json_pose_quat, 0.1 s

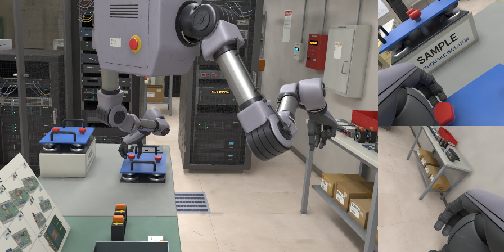R 429 -381 303, 0 0 -100, 100 0 0, 31, tips 15 24 125, 22 69 125, 5 69 125, -11 40 66, -27 37 59. L 347 464 80, 9 7 -99, 67 -74 1, 43, tips 15 -18 124, 23 -75 125, 5 -76 125, -11 -40 66, -27 -38 59. Base. Camera -857 -936 668, 73 64 -23, 67 -75 4
{"right": {"position": [0.429, -0.381, 0.303], "rotation": [0.001, -0.708, -0.706, 0.000], "gripper": 0.031, "thumb": [0.015, 0.024, 0.125], "index": [0.022, 0.069, 0.125], "middle": [0.005, 0.069, 0.125], "ring": [-0.011, 0.040, 0.066], "little": [-0.027, 0.037, 0.059]}, "left": {"position": [0.347, 0.464, 0.080], "rotation": [0.017, -0.932, -0.358, -0.054], "gripper": 0.043, "thumb": [0.015, -0.018, 0.124], "index": [0.023, -0.075, 0.125], "middle": [0.005, -0.076, 0.125], "ring": [-0.011, -0.040, 0.066], "little": [-0.027, -0.038, 0.059]}, "base": [0.000, 0.000, 0.000]}

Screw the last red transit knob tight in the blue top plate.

{"right": {"position": [0.429, -0.380, 0.303], "rotation": [0.001, -0.707, -0.707, 0.001], "index": [0.022, 0.070, 0.125], "middle": [0.005, 0.069, 0.126]}, "left": {"position": [0.347, 0.464, 0.081], "rotation": [0.000, -0.917, -0.399, -0.007], "index": [0.024, -0.076, 0.125], "ring": [-0.012, -0.040, 0.065]}}
